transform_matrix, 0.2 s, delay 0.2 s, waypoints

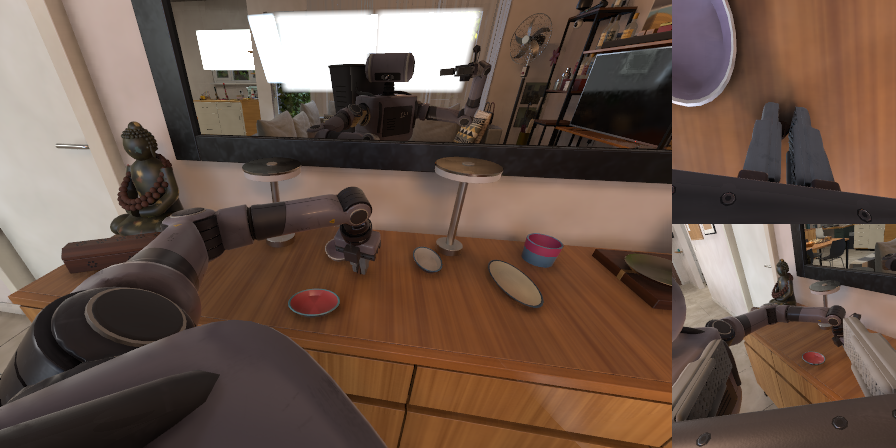R 363 -90 464, -19 98 -7, 98 19 2, 94. L 480 484 18, 29 17 -94, 49 -87 -1, 12. Camera 111 74 437, 51 72 -48, 81 -58 0
right matrix: -0.035 0.981 -0.191 0.363 0.064 0.193 0.979 -0.090 0.997 0.023 -0.070 0.464; gripper: 0.094
left matrix: 0.822 0.492 0.287 0.480 0.462 -0.871 0.169 0.484 0.333 -0.007 -0.943 0.018; gripper: 0.012

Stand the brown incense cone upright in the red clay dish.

left matrix: 0.820 0.491 0.293 0.473 0.462 -0.871 0.167 0.482 0.338 -0.001 -0.941 0.047; gripper: 0.009
